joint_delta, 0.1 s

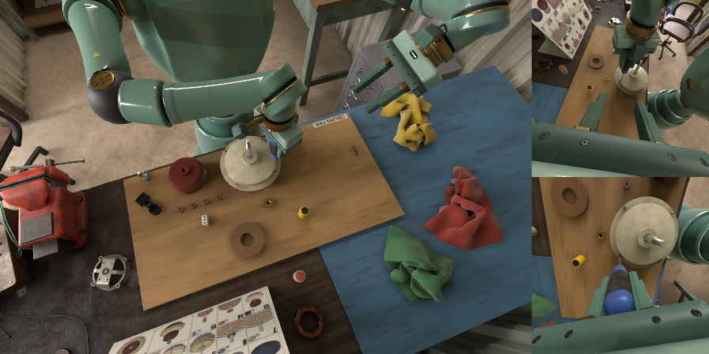R joints 100 2 -87 79 128 -113 6, 484 52 227, 0 1 -100, -95 -32 0, 29. L joints 85 57 -51 92 156 -109 -16, 501 237 359, -1 -71 -70, -100 1 0, 45. Torso joints 292. Base. Camera 770 -78 801, -36 13 -93, 34 94 0

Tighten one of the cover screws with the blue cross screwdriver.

R461496554500484434227490
